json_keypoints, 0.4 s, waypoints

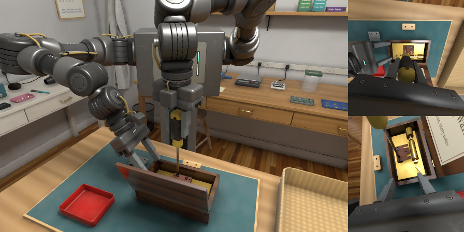R 525 -85 82, 21 53 -82, 93 -36 0, 59. L 546 -7 210, 0 0 -100, 56 83 0, 33. Camera 1002 -7 488, -88 -2 -47, -1 100 -1
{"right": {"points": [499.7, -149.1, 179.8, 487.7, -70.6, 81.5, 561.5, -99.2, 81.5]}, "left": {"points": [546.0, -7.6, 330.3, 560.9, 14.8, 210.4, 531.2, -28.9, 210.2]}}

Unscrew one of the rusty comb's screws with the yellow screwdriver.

{"right": {"points": [500.1, -148.6, 175.8, 487.4, -70.6, 77.1, 561.7, -99.2, 77.1]}, "left": {"points": [546.2, -6.1, 328.2, 542.5, 4.1, 208.3, 550.1, -14.9, 208.2]}}
